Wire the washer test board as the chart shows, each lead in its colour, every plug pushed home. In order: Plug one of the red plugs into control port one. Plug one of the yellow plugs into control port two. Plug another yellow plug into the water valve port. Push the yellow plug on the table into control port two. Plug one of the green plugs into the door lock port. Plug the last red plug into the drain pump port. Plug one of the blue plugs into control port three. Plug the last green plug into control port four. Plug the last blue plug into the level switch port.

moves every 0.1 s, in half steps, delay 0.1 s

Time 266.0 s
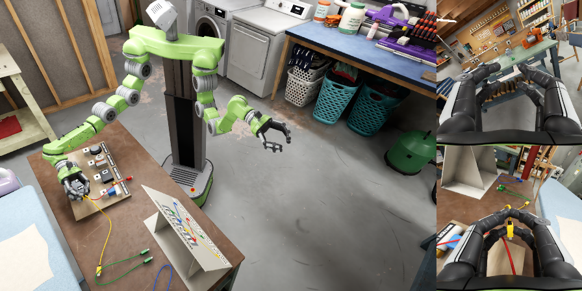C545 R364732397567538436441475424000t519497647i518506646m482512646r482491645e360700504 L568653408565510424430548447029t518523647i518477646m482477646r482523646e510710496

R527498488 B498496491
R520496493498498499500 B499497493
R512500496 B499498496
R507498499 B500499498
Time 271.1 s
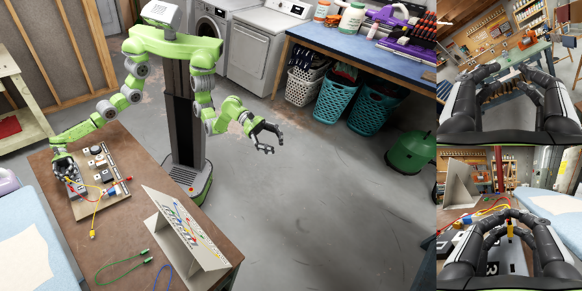C545 R328741428552505415415500448000t519497647i518506646m482512646r482491645e351717530 L562653406563510423429548449029t518523647i518477646m482477646r482523646e507710495

hold
hold
hold
hold
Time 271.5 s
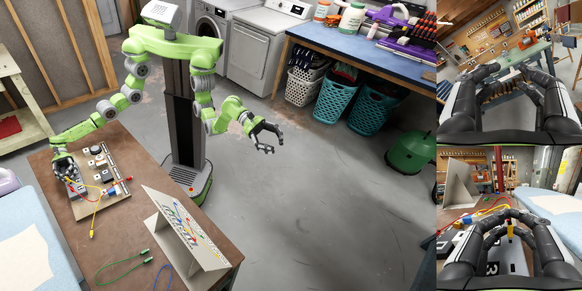C545 R328741428552505415415501448000t519497647i518506646m482512646r482491645e351717531 L562653406563510423429548449029t518523647i518477646m482477646r482523646e507710495

hold
hold
R499500503499500498500
R501504502
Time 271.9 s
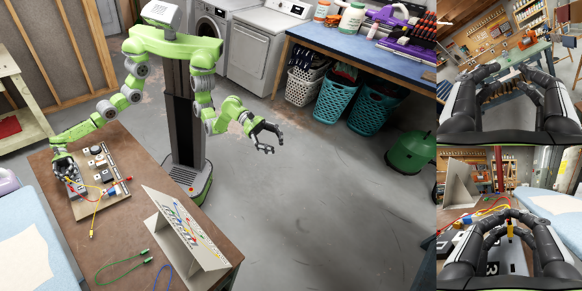C545 R328741428552505415415501448000t519497647i518506646m482512646r482491645e350717530 L562653406563510423429548448029t518523647i518477646m482477646r482523646e507710495

R501506502499500498500
R501504502
R501500502
hold
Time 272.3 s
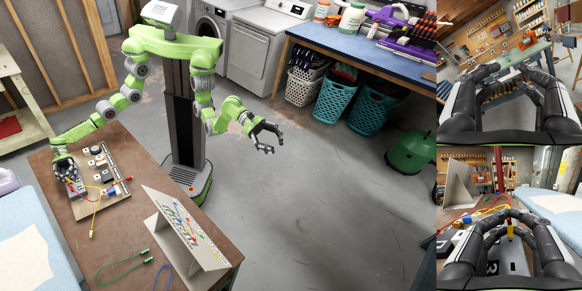C545 R328742428552504415415501448000t519497647i518506646m482512646r482491645e350717530 L562653406563510423429548449029t518523647i518477646m482477646r482523646e507710495

hold
hold
hold
hold
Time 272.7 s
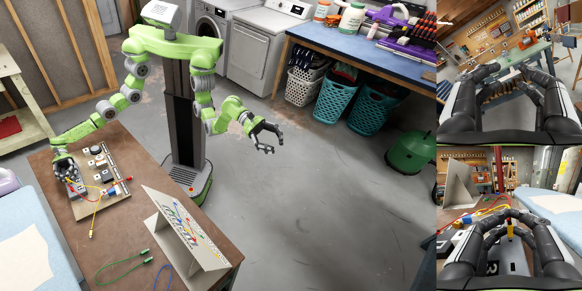C545 R328742428552504415415501448000t519497647i518506646m482512646r482491645e350717530 L562653406563510423429548448029t518523647i518477646m482477646r482523646e507710495

hold
hold
hold
hold
R501502502502500499500
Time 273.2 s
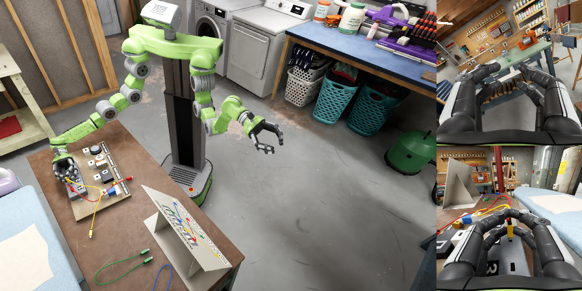C545 R328742428552504415415501448000t519497647i518506646m482512646r482491645e350717530 L562653406563510423429548449029t518523647i518477646m482477646r482523646e507710495

R501504502
R501506502
R501508502
R502510503
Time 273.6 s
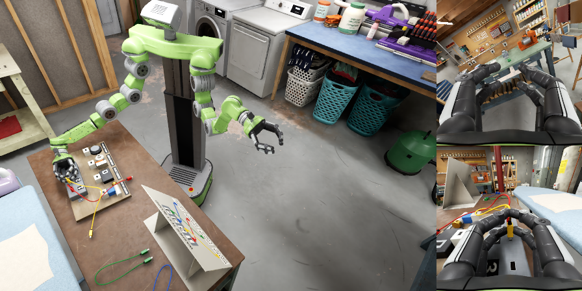C545 R328743427552504415415502448000t519497647i518506646m482512646r482491645e350717530 L562653406563510423429548449029t518523647i518477646m482477646r482523646e507710495

R500516504
R500522504501498502500
R500526504
R500530504
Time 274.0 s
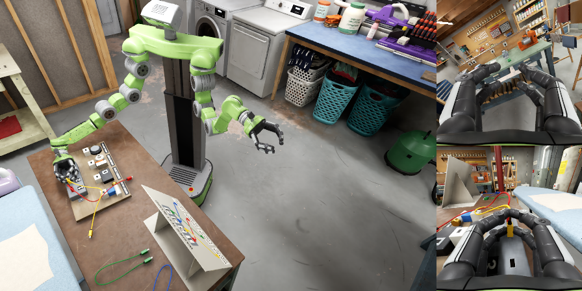C545 R328745428553504415415501447000t519497647i518506646m482512646r482491645e348716529 L563653407563510423429548448029t518523647i518477646m482477646r482523646e507710495

R502530503
R502526503i500459468m500459471
hold
R502520503
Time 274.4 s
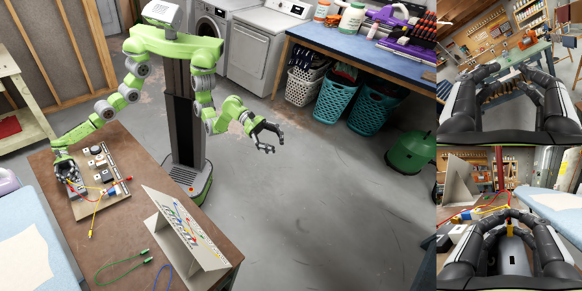C545 R328746428553503415415500447000t519497647i518506646m482511646r482490646e348716528 L563653407563510423429547448029t518523647i518477646m482477646r482523646e507710495

R502512503
R501506502
R503502501
R504500502
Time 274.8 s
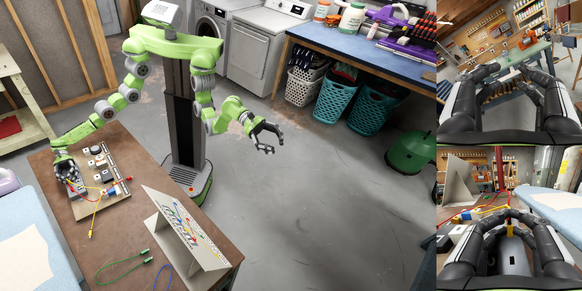C545 R327746428553504415415501447000t519497647i518506646m482511646r482490646e349717529 L562653406563510423429548449029t518523647i518477646m482477646r482523646e507710495

hold
hold
hold
Rt499527481i500463473m500462475r500537475
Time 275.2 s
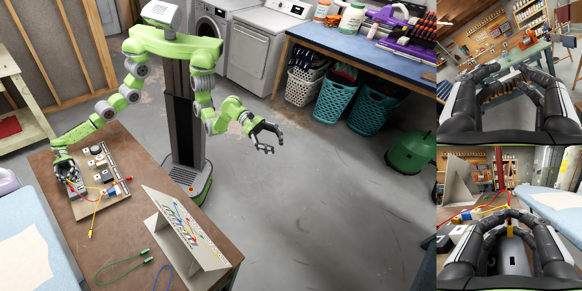C545 R328746428553505415415501447000t519497647i518506646m482511646r482490646e349717529 L562653406563510423429548449029t518523647i518477646m482477646r482523646e507710495

Rt500511491i500480487m500478488r500521488
Rt500492499i500504499m500499499r500499499
Rt500485500i500514501m500507501r500491501
Ri500517502m500508501r500490501
R501500502i500517502m500508501r500490501
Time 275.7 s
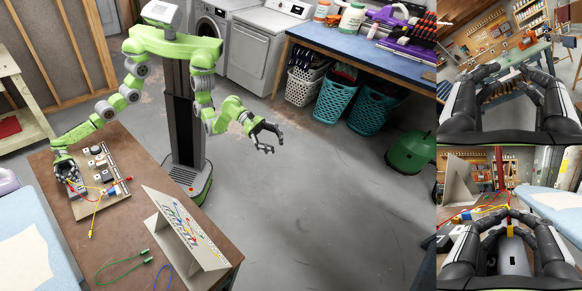C545 R328746428553505415415501447009t519486646i518511645m482515646r482486646e349717529 L562653406563510423429548448029t518523647i518477646m482477646r482523646e507710495

Ri500506500m500504500r500496500
Ri500500501m500501500
R496496512t500494500i500503500m500504500r500496500
R488492526t500489500i500509500m500510500r500490500
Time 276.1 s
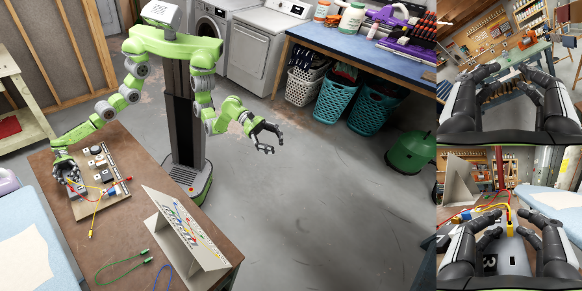C545 R328746428553505415415502447024t519481646i518521647m482520647r482480646e349717530 L562653406563510423429548448029t518523647i518477646m482477646r482523646e507710495

R476488542t500484500i500515500m500515500r500485500
R466484556
R461482563t500505499i500493499m500493499r500506499
R464484564t500521496i500474493m500473493r500526494
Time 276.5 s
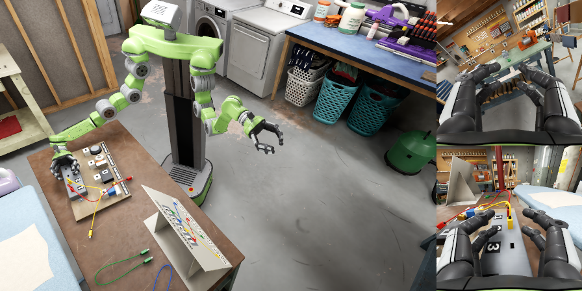C545 R321743438553505415415501447053t519466647i518534647m482534647r482466646e347718536 L562653406563510423429548449029t518523647i518477646m482477646r482523646e507710495

R469486554t500504500i500495500m500495500r500504500
R476490542t500502501i500499501m500499501r500501501
R485490525r500494503
hold
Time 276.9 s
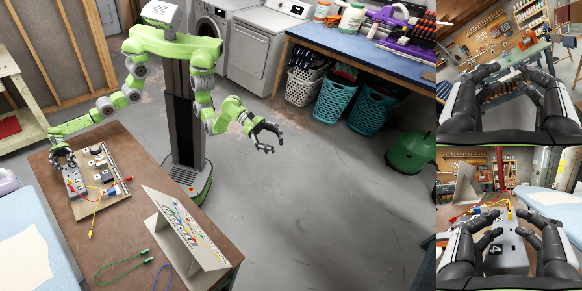C545 R315741448553505415415501447032t519475646i518523646m482522646r482477646e345717540 L562653406563510423429548448029t518523647i518477646m482477646r482523646e507710495

R499498503
hold
hold
hold
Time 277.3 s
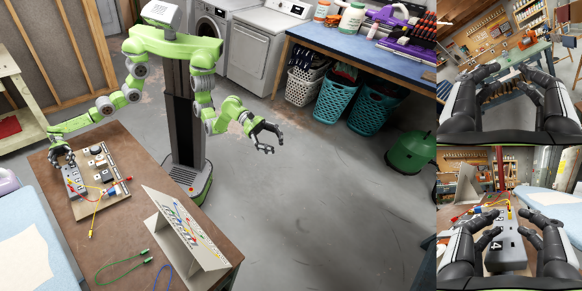C545 R314741449553505415415502447031t519477647i518523647m482523647r482477647e345717540 L562653406563510423429548449029t518523647i518477646m482477646r482523646e507710495

R504498502e499494498 L502498503
R504488502e499484498 L502488503
R501472502e499470498 L501472502e499474498
R501458502e499456498 L501460502e501462497
R501452502e499450498 L501454502e499454498
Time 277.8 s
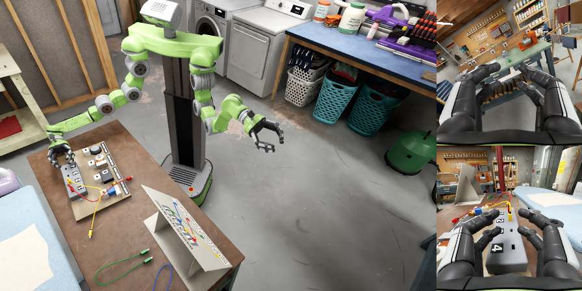C545 R315737448553505415415502447031t519477647i518523647m482523647r482477647e345711540 L562648406563510423429548448029t518523647i518477646m482477646r482523646e507704495

R501456502e499456498 L502456503e500456500
R501466502e499468498 L502468503e500470500
Re500484500
hold
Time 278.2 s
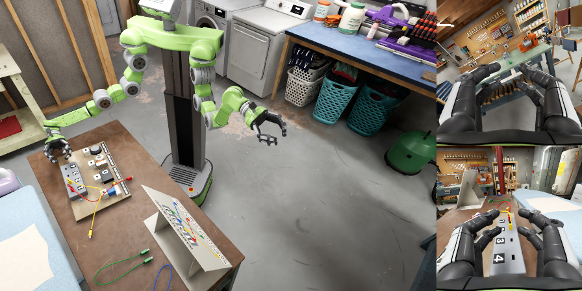C545 R315729449553505415415501447031t519477647i518523647m482523647r482477647e345704540 L562640406563510423429548448029t518523647i518477646m482477646r482523646e507697495

hold
hold
hold
B500501501
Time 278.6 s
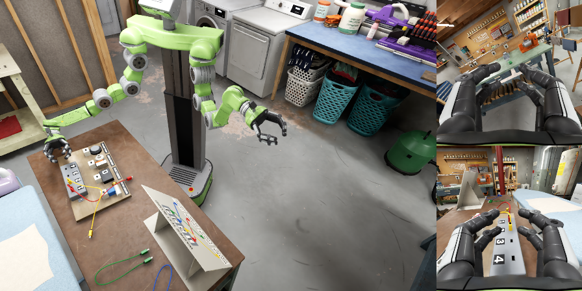C545 R315729448553505415415502447031t519477647i518523647m482523647r482477647e345704540 L562641406563510423429548449029t518523647i518477646m482477646r482523646e507698495

B503506510
B509517527
B514528544
L517512489 B516535555
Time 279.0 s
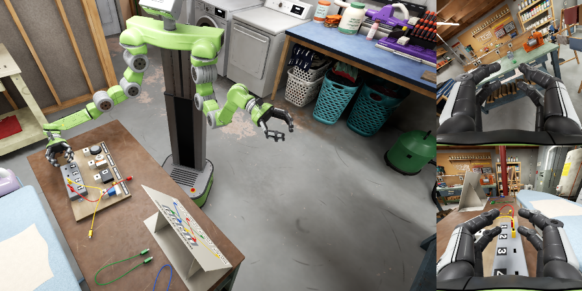C545 R328729435559504420420502441031t519477647i518523647m482523647r482477647e353704527 L578639411568509428433548443029t518523647i518477646m482477646r482523646e518697494

B517538559
B517536556
B514529545
B508518529
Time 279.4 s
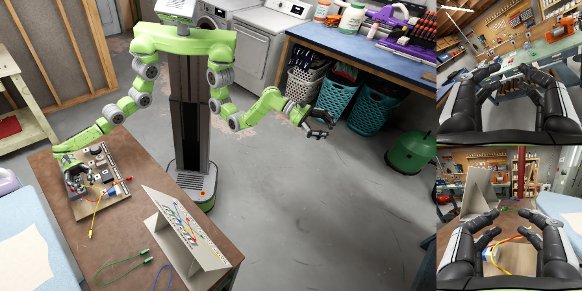C545 R368729404572506430430501428031t519477647i518523647m482523647r482477647e375704501 L619642421579511440443548433029t518523647i518477646m482477646r482523646e542698496

B504507513
R486500508 B508504514
B518508529
B528514546
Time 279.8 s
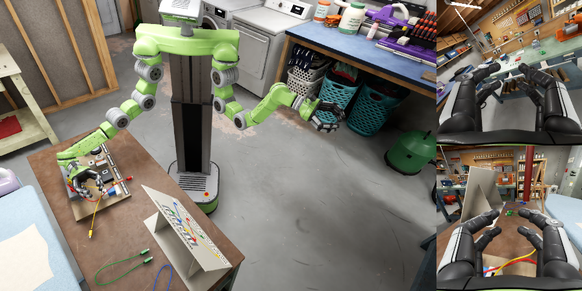C545 R377728397576504435435501424031t519477647i518523647m482523647r482477647e381704491 L626638430583509445448548429029t518523647i518477646m482477646r482523646e549698496

R517504485502500501500 B535519557
B537520560
R510498498 B534518555
B527514543
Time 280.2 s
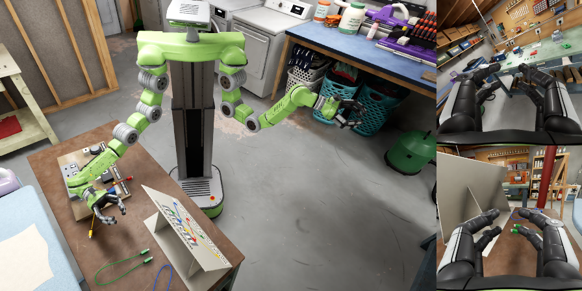C545 R422730363587506450450502413031t519477647i518523647m482523647r482477647e402704462 L661643441592511461461548421029t518523647i518477646m482477646r482523646e566698496

B516509527
hold
hold
hold
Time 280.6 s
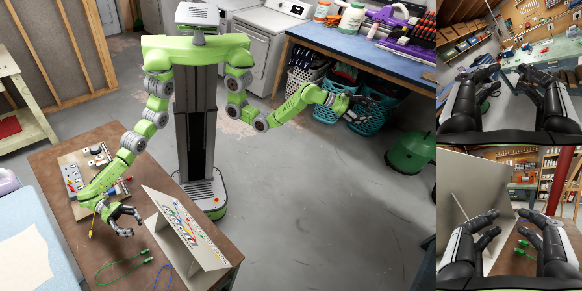C545 R427728361588505453453502412031t519477647i518523647m482523647r482477647e408705456 L663640448593510464464547420029t518523647i518477646m482477646r482523646e571698497

hold
hold
hold
hold
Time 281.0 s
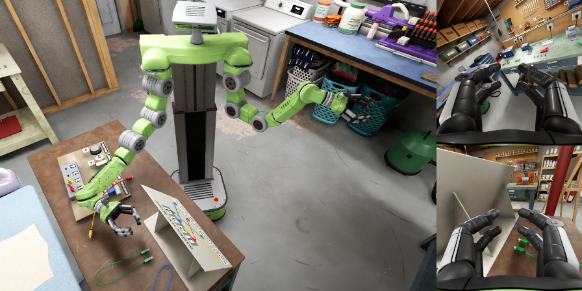C545 R427729360588505453453502412031t519477647i518523647m482523647r482477647e408704455 L663641446593510464464548420029t518523647i518477646m482477646r482523646e571698496

hold
hold
hold
E495501
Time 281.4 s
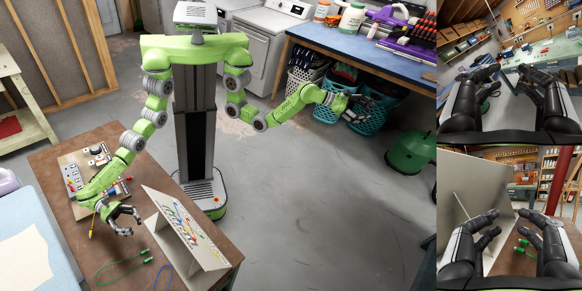C545 R427729361588505453453502412031t519477647i518523647m482523647r482477647e408704455 L663640447593510464464548420029t518523647i518477646m482477646r482523646e571698497

E474503
E442508
E410512
E391515
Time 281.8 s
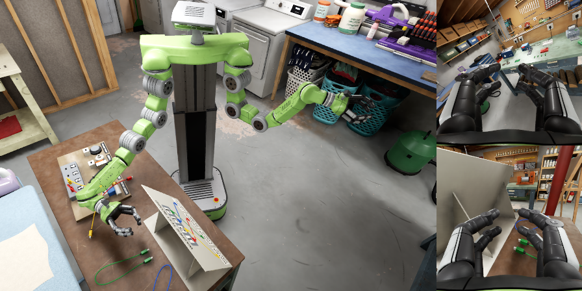C545 R427729360588505453453502412031t519477647i518523647m482523647r482477647e408704455 L663641446593510464464548420029t518523647i518477646m482477646r482523646e571698496

E391515
E410512
E443507
hold
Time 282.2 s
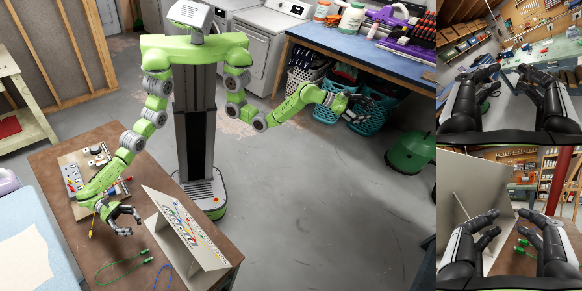C545 R427729361588505453453502412031t519477647i518523647m482523647r482477647e408704455 L663641447593510464464548420029t518523647i518477646m482477646r482523646e571698496

hold
hold
hold
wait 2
R487502506493498511500
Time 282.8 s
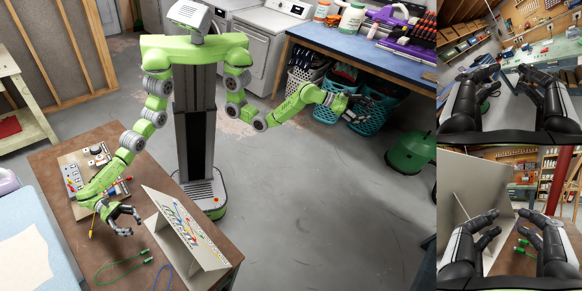C545 R427729361588505453453502412031t519477647i518523647m482523647r482477647e408704455 L663641447593510464464548420029t518523647i518477646m482477646r482523646e571698496

R472504510487496523500
R463504511482492532500
R459506512475488540500
R459508512472484548500
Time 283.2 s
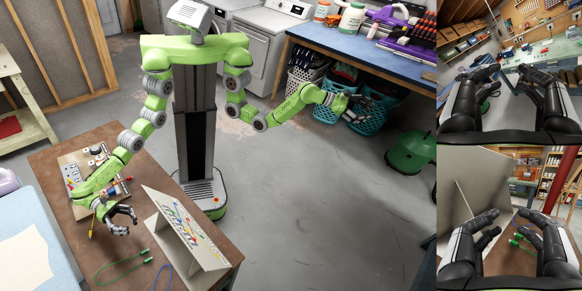C545 R421730362588516455458484411031t519477647i518523647m482523647r482477647e404702454 L663641447593510464464548420029t518523647i518477646m482477646r482523646e571698496

R460508514470482552500
R463508514470478552500
R464508513470476552500
R466508512473474552500
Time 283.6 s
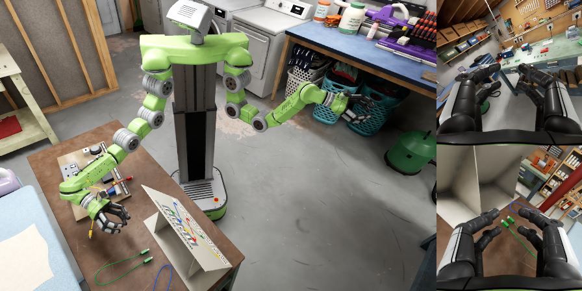C545 R412734365584539462484451414031t519477647i518523647m482523647r482477647e402700453 L663641447593510464464548420029t518523647i518477646m482477646r482523646e571698496

R466508512474472551500
R467508513474468551500
R469510512476466550500
R467510510477464549500
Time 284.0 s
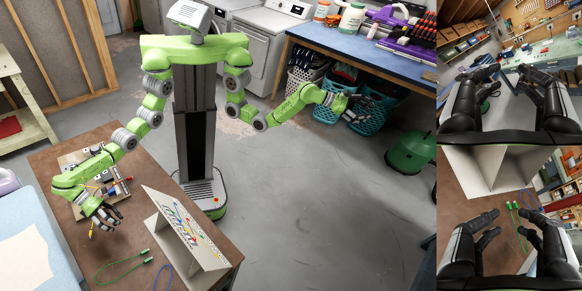C545 R404737367572562469524436427031t519477647i518523647m482523647r482477647e401698451 L663641447593510464464548420029t518523647i518477646m482477646r482523646e571698496

R465510510479462547500
R463508511482460548500
R462508510484460548500
R459508509488458546500
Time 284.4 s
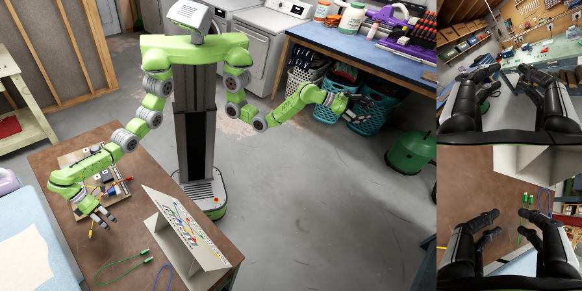C545 R394740369551583477569445454031t519477647i518523647m482523647r482477647e402698449 L663641447593510464464548420029t518523647i518477646m482477646r482523646e571698496

R457510511490456546500
R456508509492456545500
R455510510495454545500
R451510508499452544500
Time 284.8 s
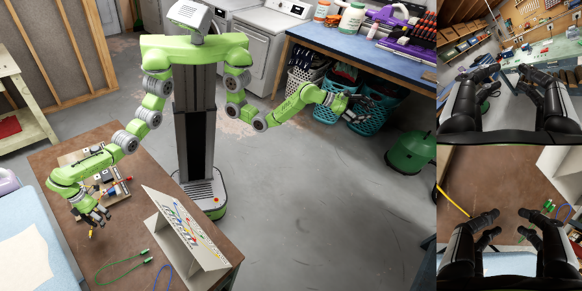C545 R384743371527595485594470485031t519477647i518523647m482523647r482477647e404698447 L663641447593510464464548420029t518523647i518477646m482477646r482523646e571698496

R448510508501452543500
R448514508503456539500
R452522507505464532500
R468530505505476522500
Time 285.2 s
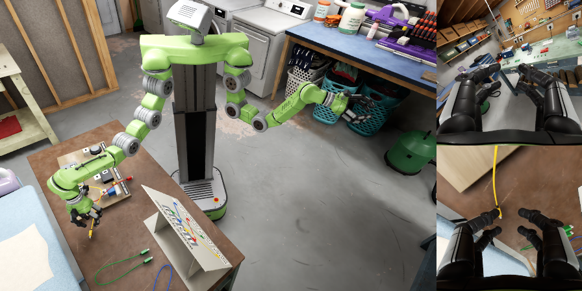C545 R373746373506599492599495515031t519477647i518523647m482523647r482477647e404699445 L663641447593510464464548420029t518523647i518477646m482477646r482523646e571698497

R487534503503488513500
R497522502
R501506502
hold
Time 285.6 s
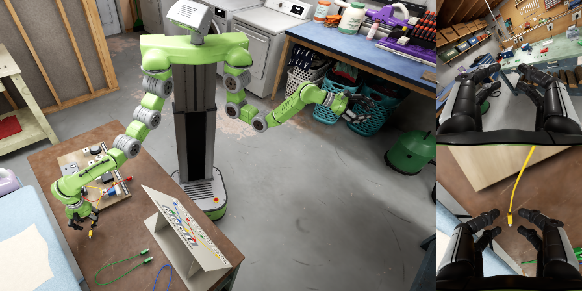C545 R369751373499600494597503523031t519477647i518523647m482523647r482477647e405701445 L663641446593510464464548420029t518523647i518477646m482477646r482523646e571698497

hold
R501508502498498501500t500503500i500497500m500497500r500503500
R503518500500498503500t500504499i500495499m500494499r500505499
R504528499498498504500t500514495i500480493m500480493r500520493
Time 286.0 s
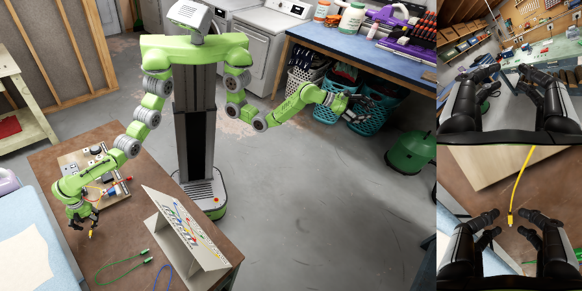C545 R370753373498600494597503524028t519478647i518522647m482522647r482478647e406702445 L663641447593510464464548420029t518523647i518477646m482477646r482523646e571698497

R503532498497498505500t500502499i500497499m500497499r500503499
R503536500t500510497i500486495m500486495r500514495
R500532500t500495503i500508504m500509504r500491504
R498526501i500507503m500507503r500493503
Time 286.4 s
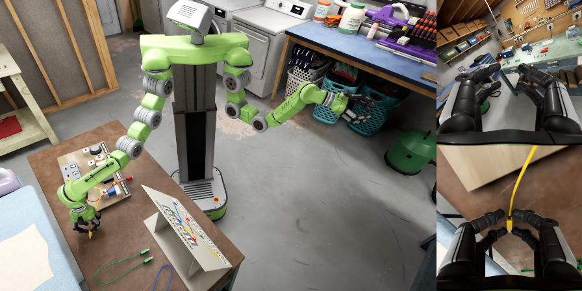C545 R370761372496600493597506525006t519487644i518510643m482509643r482491643e407705446 L663641447593510464464548420029t518523647i518477646m482477646r482523646e571698497

R498516501r500490504
R501510502t500503501i500497501m500502501r500497501
Ri500496500m500500501
Rt500505500m500499500
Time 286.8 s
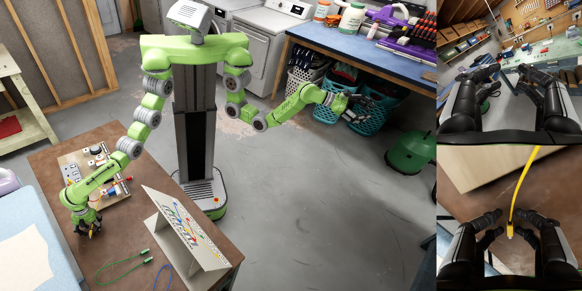C545 R370763372496600493597506525016t519484647i518516646m482518647r482482647e407705446 L663641447593510464464548420029t518523647i518477646m482477646r482523646e571698496

Rt500505500i500496500m500501500
Rt500505500i500496501m500500499
Rt500505500
Rt500505500i500496500
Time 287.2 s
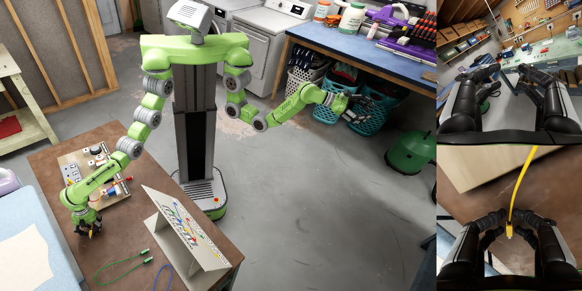C545 R370763372496600493597506525004t519491647i518511647m482517646r482482646e407705446 L663641447593510464464548420029t518523647i518477646m482477646r482523646e571698496

Rt500505500i500495500
Rt500505500i500495500m500501501
Rt500506499
Rt500503499i500497499m500499500r500501500
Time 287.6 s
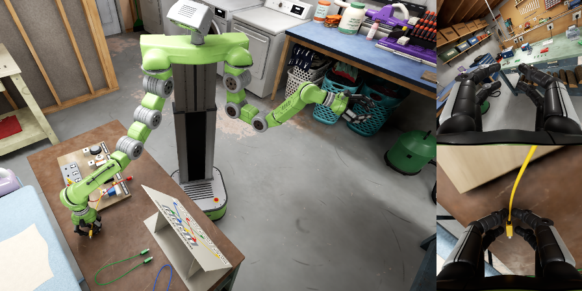C545 R370763372495600493597506525002t518493648i518511648m482518647r482482646e407705446 L663641447593510464464548420029t518523647i518477646m482477646r482523646e571698496

Rt500515492i500480490m500481493r500518493
Rt500526484i500464478m500466482r500534482
Rt500533477i500455466m500459473r500541473
R500498503m500463474r500537475
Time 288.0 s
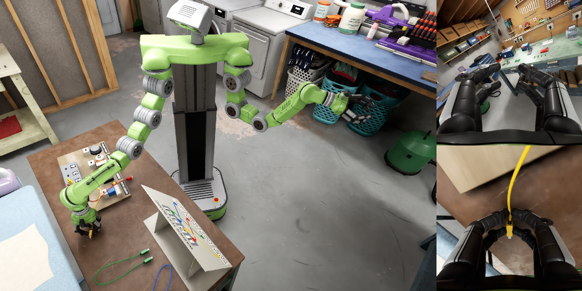C545 R370763372496600493597506525000t518495647i518510647m482511645r482489644e407705446 L663641447593510464464548420029t518523647i518477646m482477646r482523646e571698496

R500492503i500456468m500463475
R500480503i500457468
R500468503
R501464504
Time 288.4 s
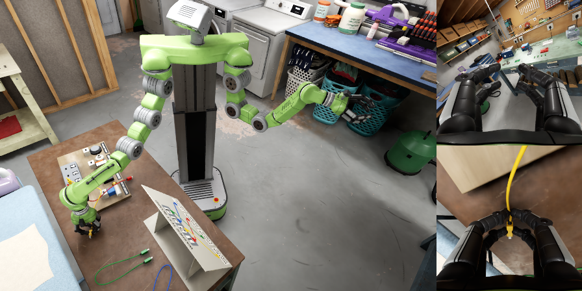C545 R370761372495600493597506525000t519495647i518509646m482511645r482490644e407705446 L663640446593510464464548420029t518523647i518477646m482477646r482523646e571698496

R501462504
R502466503
R501474502
R500486503
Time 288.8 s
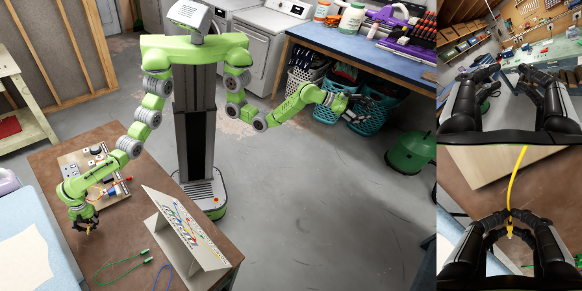C545 R370754372495600492597506525000t519495647i518509646m482511645r482490644e407703445 L663641447593510464464548420029t518523647i518477646m482477646r482523646e571698496

R500494503
hold
hold
R501492502 L500494503
R501480502e500484497 L500482503e500482497
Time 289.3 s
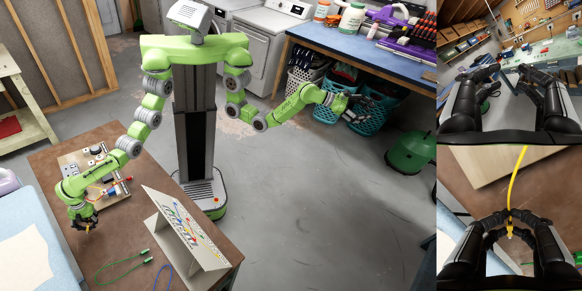C545 R370753372496600493597506525000t519495647i518509646m482511645r482490644e407703445 L663640447593510464464548420029t518523647i518477646m482477646r482523646e571697496

R500466503e500472497 L500468503e500468497
R500458503e500466497 L501460504e502462496
R501466504e500468497 L501466504e502468499
R501478502e502470499 L501478504e496476501
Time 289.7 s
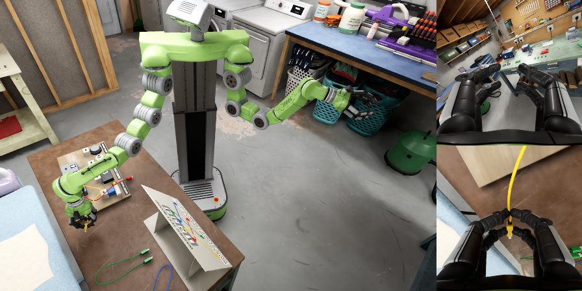C545 R370746372496600492597506525000t519495647i518509646m482511645r482490644e407697445 L663633447593510464464548420029t518523647i518477646m482477646r482523646e571690496

Re502482499
hold
hold
hold
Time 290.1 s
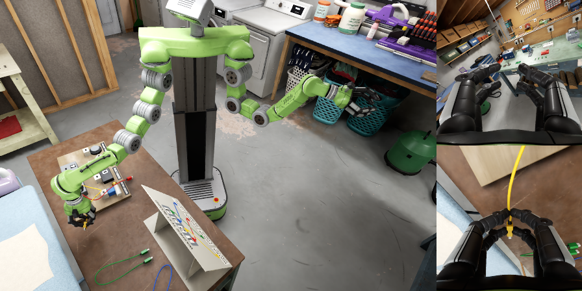C545 R370744372496600493597506525000t519496647i518509646m482511645r482490644e407694445 L663632447593510464464548420029t518523647i518477646m482477646r482523646e571689497

hold
R501486514499510493500
R503476526499522486500
R502472532498532478500
